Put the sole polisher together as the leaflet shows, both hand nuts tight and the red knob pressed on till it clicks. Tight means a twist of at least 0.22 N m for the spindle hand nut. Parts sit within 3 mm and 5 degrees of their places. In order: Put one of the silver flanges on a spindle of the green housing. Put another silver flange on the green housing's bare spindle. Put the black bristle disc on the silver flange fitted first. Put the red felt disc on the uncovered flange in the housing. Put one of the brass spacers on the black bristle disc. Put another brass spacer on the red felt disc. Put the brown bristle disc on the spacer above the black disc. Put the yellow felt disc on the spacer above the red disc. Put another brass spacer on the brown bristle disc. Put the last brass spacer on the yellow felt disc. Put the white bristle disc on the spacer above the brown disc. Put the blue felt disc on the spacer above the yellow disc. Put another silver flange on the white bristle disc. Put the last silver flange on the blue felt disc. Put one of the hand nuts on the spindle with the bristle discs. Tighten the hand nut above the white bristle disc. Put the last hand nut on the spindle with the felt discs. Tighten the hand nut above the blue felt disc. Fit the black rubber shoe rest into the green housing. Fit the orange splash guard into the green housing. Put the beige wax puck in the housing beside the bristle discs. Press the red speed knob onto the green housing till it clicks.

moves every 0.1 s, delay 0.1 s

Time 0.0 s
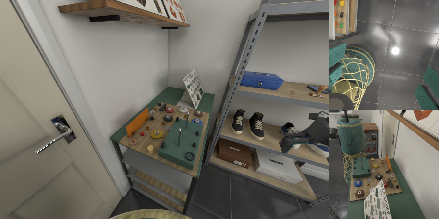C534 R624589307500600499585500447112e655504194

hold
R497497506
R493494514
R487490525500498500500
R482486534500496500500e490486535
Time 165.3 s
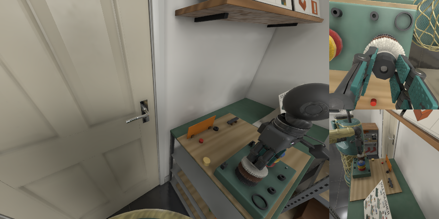C534 R585591306500600500405500467032e671536222

R499500500500503500490
R499500500500520500490
R499500500500540500500e496488497
R499500500500549500500
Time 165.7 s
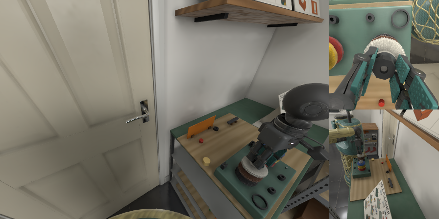C534 R585591306500600500401500488032e671534221

R499500500500551500500e494485496
R499500500500551501500
R499500500500551501500e494486495
R499500500500551501500
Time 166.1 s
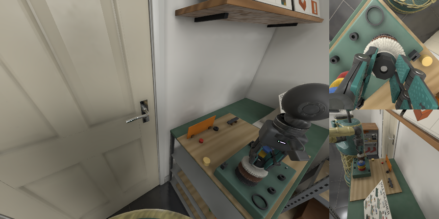C534 R585591306501600500421500562032e668527220

R499500500500551501500e493485495
R499500500500551501500
R499500500500551501500e493485494
R499500500501551501500
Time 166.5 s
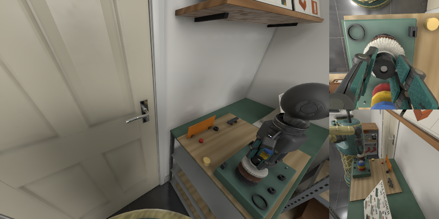C534 R585591306501600500488501599032e665520218

R499500500501551501500e492484493
R499500500501551501500
R499500500501550501500e490482493
R499500500501551501500
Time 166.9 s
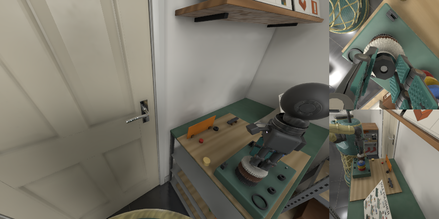C534 R585591306500600499562500579032e660512216

R499500500501551500500e488481494
R499500500500551500500
R499499500500551500500e484478495
R499500500500551500500
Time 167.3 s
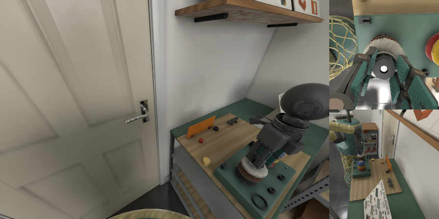C534 R585591306500600500599500512032e654503213

R499499500501551500500e481477494
R499500500501551501500
R499500500500551501500e477475495
R499499500500550500500e475474496
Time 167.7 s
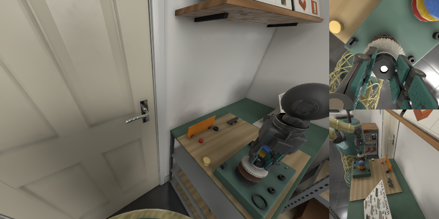C534 R585591306500600500578500437032e646492211

R498499500500550501500
R498500500500552501500e469472497
R498500500501551500500e467473497
R498500500501551500500
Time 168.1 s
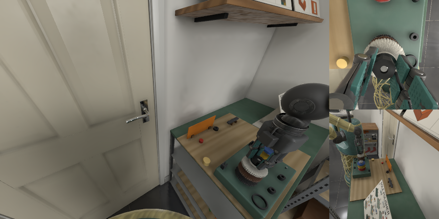C534 R585591306500600500511500401032e633480210

R498500500501549500500e461472499
R498499500501531500500
R499499500501511500500
hold
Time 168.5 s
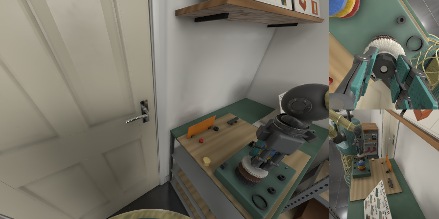C534 R585591306500600500456500410032e619470209

hold
R498499500500500500512
hold
R499499500501499500500
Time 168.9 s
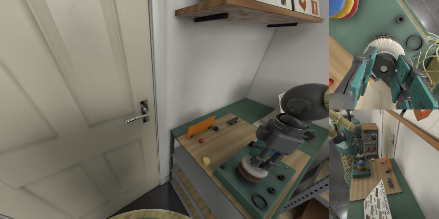C534 R585591306500600499455499411040e618470210

hold
R500501500500490500500
R499500501500470500500e526517500
R500500501500454500500e539527500
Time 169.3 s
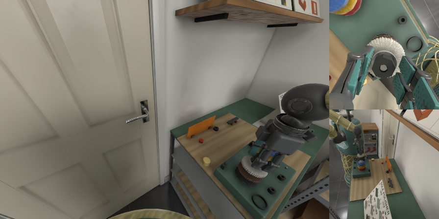C534 R585591306500600500467500406044e620470209

R501501500500449500500e540530501
R500501500500450500500e536530502
R499500501500449499500e533530503
R499500501500449499500
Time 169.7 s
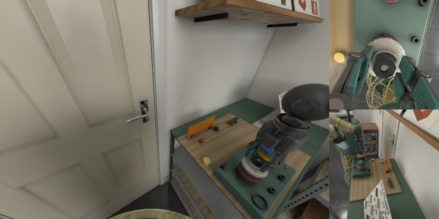C534 R585591306500600500542500409044e636483209

R500500500500449500500e527528505
R499500500500449500500
R500500500500449500500e522526505
R499500500500449499500e521526506
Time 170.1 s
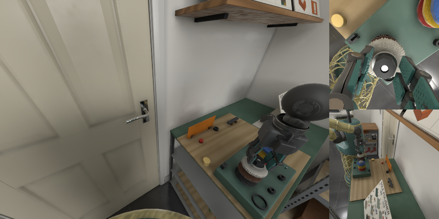C534 R584591306500600500594500466044e648495211

R499501500500450499500
R499501500499449500500e516523506
R499500500499449500500
R500500500500449500500e514522505
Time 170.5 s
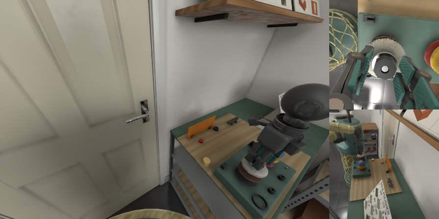C534 R584591306500600500591500542044e656505214

R500500500500449500500
R500500500500449500500e512520506
R499500500500448499500
R499501500500449499500e510518505
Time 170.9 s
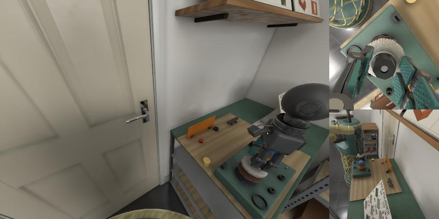C534 R584591306500600500534500594044e662514216

R499500500500450500500
R500500500500459500500e508516503
R500500500500479500500
hold
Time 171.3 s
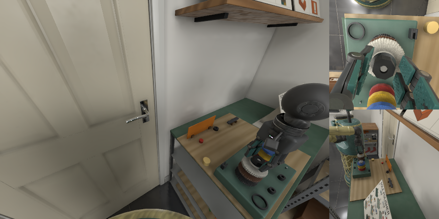C534 R584591306500600500469500595044e665522218

hold
R499500500500501500460
R500500500500501500460
R500500500500500500460
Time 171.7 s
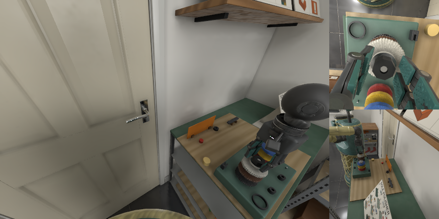C534 R584591306500600500468500595039e666522218

R500500500500500500468
R500500500500502500500
R499500500500519500500
R499500500500539500500e494487497
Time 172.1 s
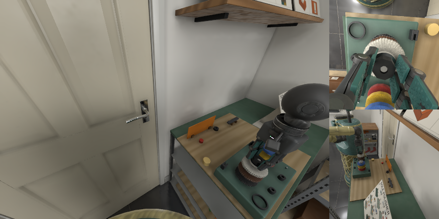C534 R584591306500600500473500596032e666522218

R499500500500548500500
R500500500500550500500e491483495
R500500500500550501500
R500500500500549501500e489482495
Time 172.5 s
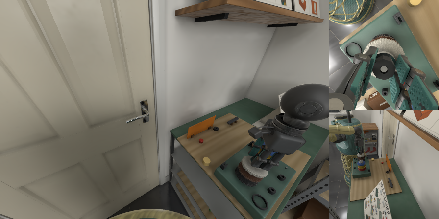C534 R585591306500600500544500590032e662515216

R499500500500550500500e490482495
R499500500500550500500
R499500499500549501500e486480494
R499500499500550501500e486480494
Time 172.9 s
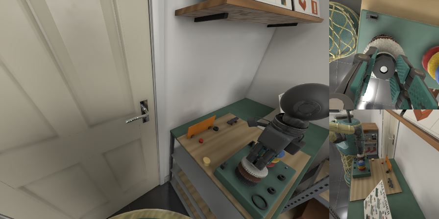C534 R585591306500600500594500535032e657507214

R499500499500550501500
R499500499500550501500e483478494
R499500499500550501500e482479494
R499500499500550501500e480477495
